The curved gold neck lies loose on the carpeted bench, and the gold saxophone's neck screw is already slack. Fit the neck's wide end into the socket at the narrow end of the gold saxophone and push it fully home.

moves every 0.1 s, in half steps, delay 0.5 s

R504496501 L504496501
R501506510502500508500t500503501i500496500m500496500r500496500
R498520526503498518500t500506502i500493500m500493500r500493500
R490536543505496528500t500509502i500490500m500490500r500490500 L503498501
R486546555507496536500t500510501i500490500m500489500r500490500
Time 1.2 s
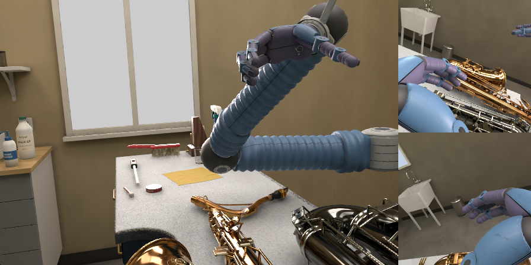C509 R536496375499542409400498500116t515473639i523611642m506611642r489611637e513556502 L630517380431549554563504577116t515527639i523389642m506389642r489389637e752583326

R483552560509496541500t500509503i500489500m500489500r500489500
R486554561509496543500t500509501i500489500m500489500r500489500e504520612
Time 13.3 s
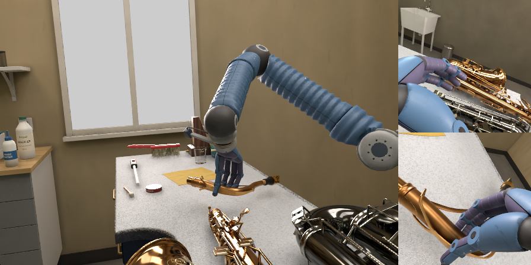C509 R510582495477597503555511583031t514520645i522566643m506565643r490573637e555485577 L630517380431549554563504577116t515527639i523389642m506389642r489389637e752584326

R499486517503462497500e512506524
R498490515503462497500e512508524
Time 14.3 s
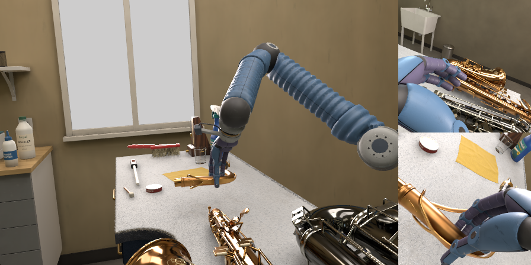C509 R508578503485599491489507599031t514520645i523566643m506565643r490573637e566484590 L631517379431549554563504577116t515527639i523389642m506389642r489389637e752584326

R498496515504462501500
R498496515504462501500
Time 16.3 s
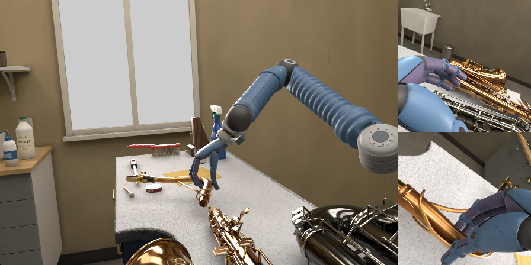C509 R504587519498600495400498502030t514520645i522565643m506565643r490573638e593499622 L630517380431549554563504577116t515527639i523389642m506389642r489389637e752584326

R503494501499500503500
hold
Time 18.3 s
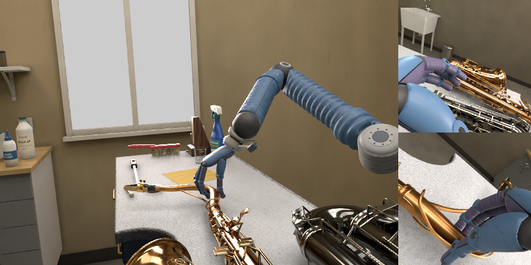C509 R508590510496600495400496491030t514520645i522565643m506565643r490573638e588502621 L630517379431549554563504577116t515527639i523389642m506389642r489389637e752584326

R490510501485490500500i498475490m500484492
R491510499487490500500
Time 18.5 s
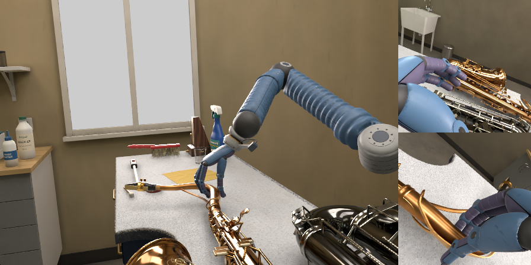C509 R508590510496600495400496491030t514520646i522566643m506565643r490573637e588502621 L630517379431549554563504577116t515527639i523389642m506389642r489389637e752584326

R493508498487490500500
R493506498490492501500
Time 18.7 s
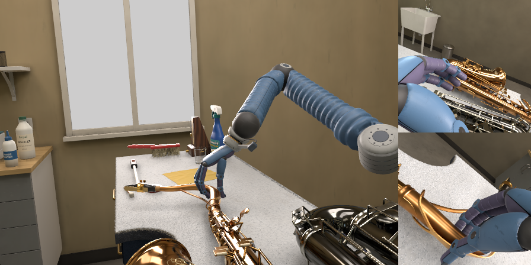C509 R508591510496600493401496490030t514520646i522566643m506565643r490573637e589504623 L630517379431549554563504577116t515527639i523389642m506389642r489389637e752584326

R495504497492494500500
R497502499
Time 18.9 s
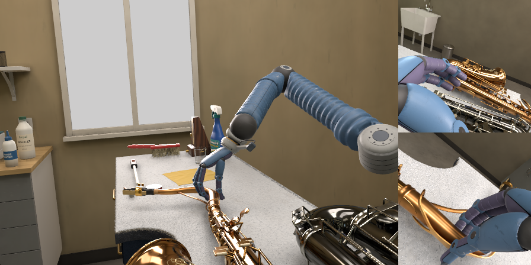C509 R507592510497599488401496486030t515520646i522566643m506565643r490573637e589506624 L630517380431549554563504577116t515527639i523389642m506389642r489389637e752584326

hold
hold
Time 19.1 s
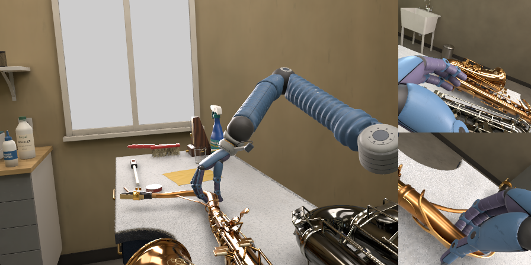C509 R506594509498599483402496483030t515520646i522566643m506565643r490573637e590508625 L630517380431549554563504577116t515527639i523389642m506389642r489389637e752584326

hold
R505494496
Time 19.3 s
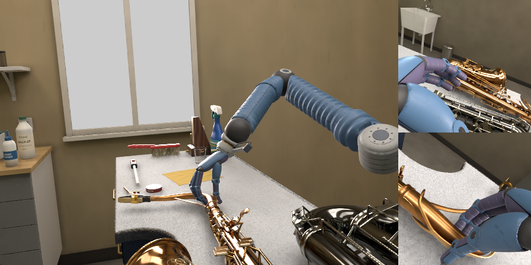C509 R505595509499598479402495480030t515520646i523566643m506565643r490573637e590509626 L630517379431549554563504577116t515527639i523389642m506389642r489389637e752584326

R505494490
R505494488
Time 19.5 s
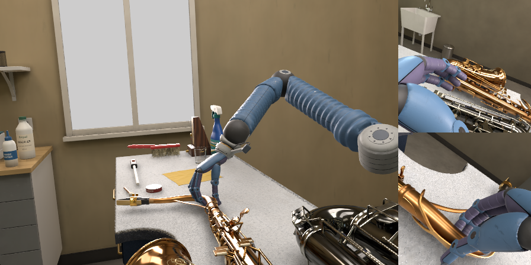C509 R504596508500597478402495478030t515520646i523566643m506565643r490573637e590510626 L630517380431549554563504577116t515527639i523389642m506389642r489389637e752584326

R503494489
R503494491
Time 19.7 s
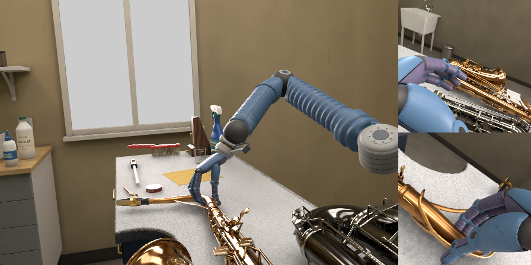C509 R504596508500597478402495478030t515520646i523566643m506565643r490573637e590510627 L630517379431549554563504577116t515527639i523389642m506389642r489389637e752584326

R504494492
R505494494
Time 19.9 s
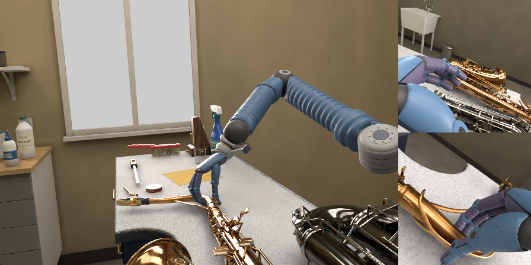C509 R504596508500597478402495479030t515520646i523566643m506565643r490573637e590510626 L631517380431549554563504577116t515527639i523389642m506389642r489389637e752584326

hold
R505494496
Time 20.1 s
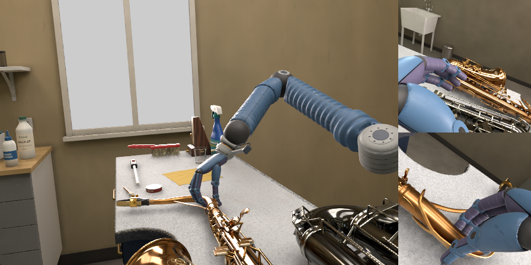C509 R504596506500598478402495478030t515520646i523566643m506565643r490573637e588511626 L630517379431549554563504577116t515527639i523389642m506389642r489389637e752584326

hold
hold
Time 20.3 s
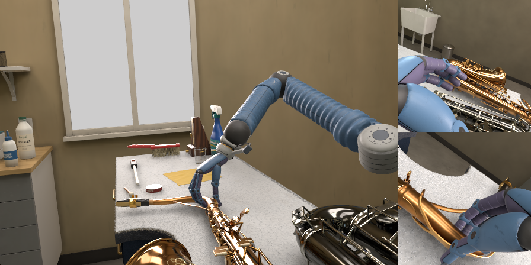C509 R505596505500597478402495478030t514520646i523566643m506565643r490573637e587511626 L630517379431549554563504577116t515527639i523389642m506389642r489389637e752584326

hold
R504494499
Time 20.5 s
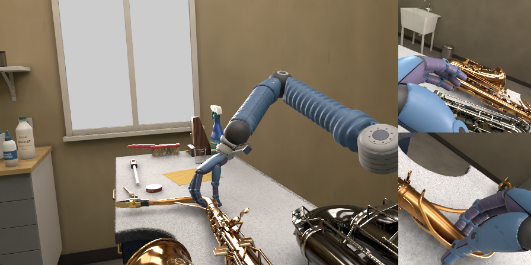C509 R505596505500597478402495479030t514520646i523566643m506565643r490573638e587511626 L630517380431549554563504577116t515527639i523389642m506389642r489389637e752584326

R503494503
R504494505
R502494506t502535496r499493499
R502494506
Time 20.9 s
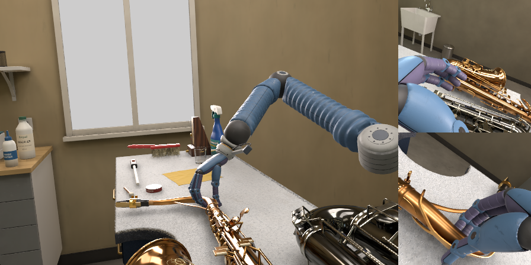C509 R505596505500597478402495479030t513520645i522566643m506565643r490573638e587511626 L630517380431549554563504577116t515527639i523389642m506389642r489389637e753584326

hold
hold
hold
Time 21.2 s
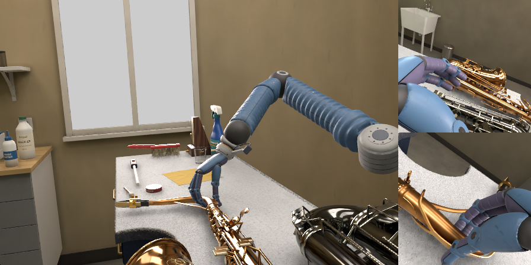C509 R505596505500597478402495479030t514520645i523566643m506565643r490573638e587511626 L630517379431549554563504577116t515527639i523389642m506389642r489389637e753584326

R503496501t501527499i498481493m499487494r500494498
Rt500509500i500494498m500496498r500498500
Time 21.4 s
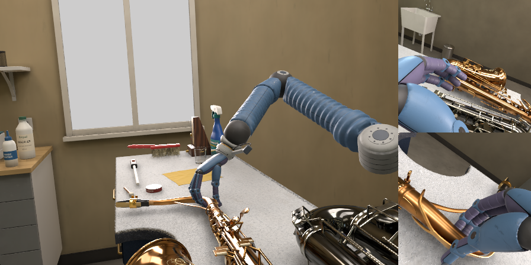C509 R505596505500597478402495478030t514520646i523566643m506565643r490574638e588511626 L631517379431549554563504577116t515527639i523389642m506389642r489389637e753584326

R503494501t500499500i500501500m501500500r500501500
Rm501500500
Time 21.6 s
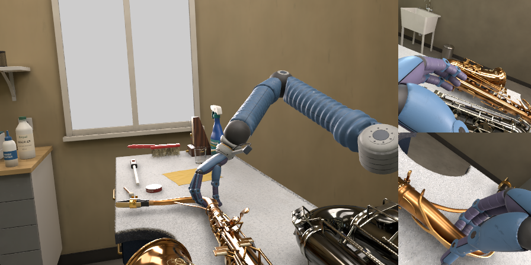C509 R505596505500597478403495478031t514519645i523566643m506565643r489574638e588511626 L631517379431549554563504577116t515527639i523389642m506389642r489389637e752584326

Rt500499500m500500499r500501500
Ri500500499m499501499
Rt500498500i500502499m499502499r500503500
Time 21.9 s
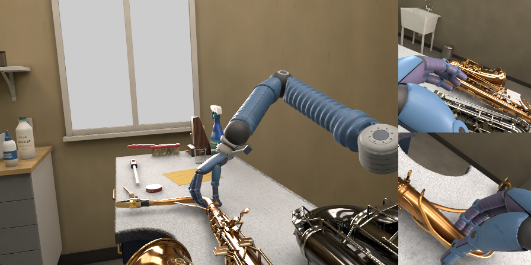C509 R505596505500597478403495478031t514519645i523566643m506565643r489574638e588511626 L630517379431549554563504577116t515527639i523389642m506389642r489389637e752584326

R503490501t500493500i500507499m500506500r500506499
R502468499t500488499i500510499m500508500r500509499
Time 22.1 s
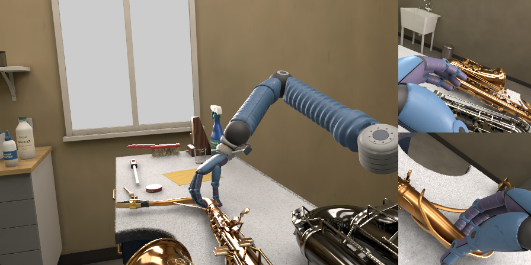C509 R505596505500597478403495478034t514518645i523567644m506567643r490575639e587511626 L630517380431549554563504577116t515527639i523389642m506389642r489389637e752584326

R504442499t500491499m500508500e511490501
R506414500502502508500i500503500m500504499r500502499
R506398500507504515500r500499500
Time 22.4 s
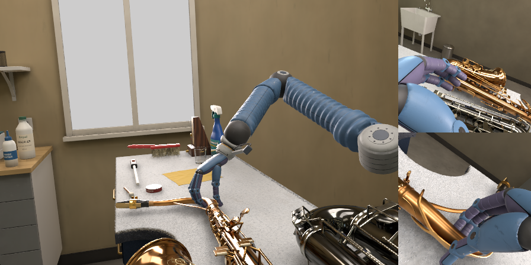C509 R505596505500597478402495478036t514516645i523568644m507567643r490576639e588511626 L630517380431549554563504577116t515527639i523389642m506389642r489389637e752584326

R508394498514506523500i500499500r500497500
R509402495515506529500r500497500e506492498
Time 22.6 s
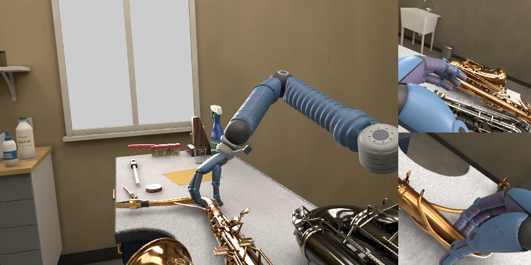C509 R505596505500597478402495479039t514515645i523569643m506569643r490578639e588511626 L630517380431549554563504577116t515527639i523389642m506389642r489389637e752584326

R509412495517506533500r500497500e492520507
R508422498515506529500r500497500e492510502
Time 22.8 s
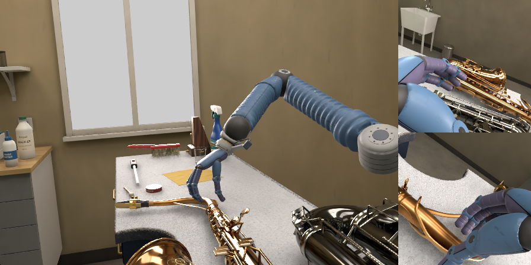C509 R504592505500597478402495479053t514508644i523576642m506575643r490583638e589509626 L630517380431549554563504577116t515527639i523389642m506389642r489389637e752584326

R506438500512506524500e494494494
R506454498507504517500r500497500e489506497
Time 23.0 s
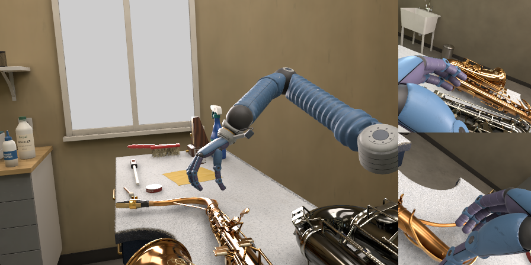C509 R505580505494598480403490480057t514505644i523578642m506577642r490584637e593507626 L630517380431549554563504577116t515527639i523389642m506389642r489389637e752584326

R506474498505502509500e485514500
Re487510500
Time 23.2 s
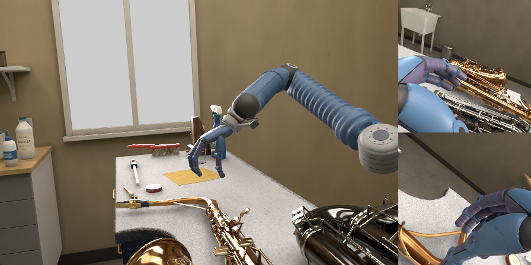C509 R505572505487598485403484481057t514505644i523577642m506577642r490583638e594504626 L631517379431549554563504577116t515527639i523389642m506389642r489389637e753584326

hold
hold
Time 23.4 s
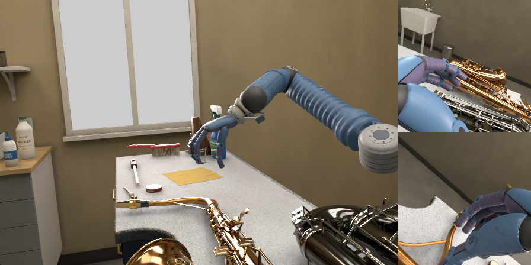C509 R505562505473596492406472482057t514505644i523577642m506577642r490581638e594506626 L630517380431549554563504577116t515527639i523389642m506389642r489389637e752584326

hold
hold
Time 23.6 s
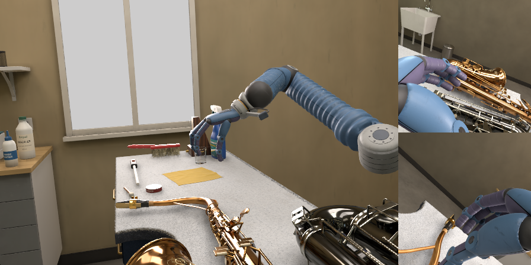C509 R505557505467594495407466483057t514505644i523577642m506577642r490579638e593506626 L630517379431549554563504577116t515527639i523389642m506389642r489389637e752584326

hold
hold
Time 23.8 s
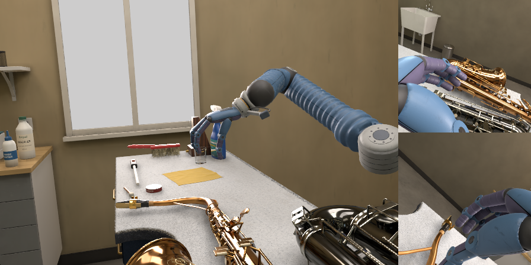C509 R505556505466594497408466483057t514505644i523577642m506577642r490578638e593507626 L630517379431549554563504577116t515527639i523389642m506389642r489389637e752584326

hold
hold
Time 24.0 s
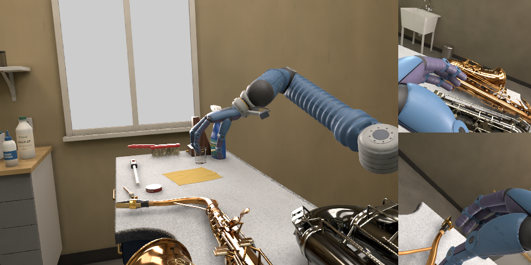C509 R505556505466594496408466483057t514505644i523577642m506577642r490578638e592507626 L630517380431549554563504577116t515527639i523389642m506389642r489389637e752584326

hold
hold
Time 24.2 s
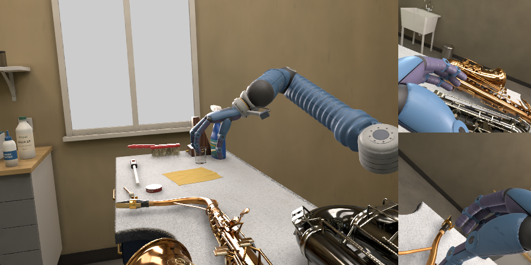C509 R505556505466594496408466483057t514505644i523577642m506577642r490578638e592507626 L631517380431549554563504577116t515527639i523389642m506389642r489389637e752584326

hold
hold
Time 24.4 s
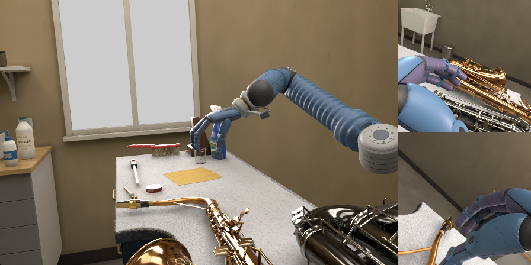C509 R505556505466594496408466483057t514505644i523577642m506577642r490578638e592507626 L631517379431549554563504577116t515527639i523389642m506389642r489389637e752584326

hold
hold
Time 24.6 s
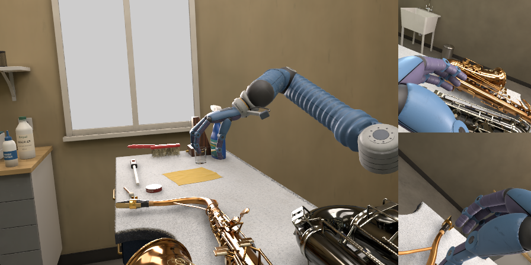C509 R505556505466594496408466483057t514505644i523577642m506577642r490578638e592507626 L631517379431549554563504577116t515527639i523389642m506389642r489389637e752584326

done
